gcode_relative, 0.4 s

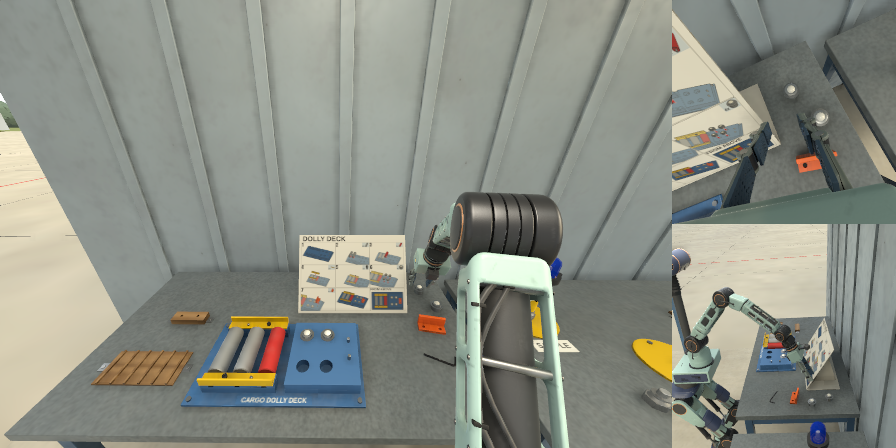R 679 -177 131, 47 -7 -88, -16 -99 -1, 48. Base. Camera 12 135 664, 91 0 -41, 0 -100 0

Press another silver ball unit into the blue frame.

G91 G1 X65.2 Y-42.2 Z-28.7 A-0.2 B-1.1 C-6.5 S47.7
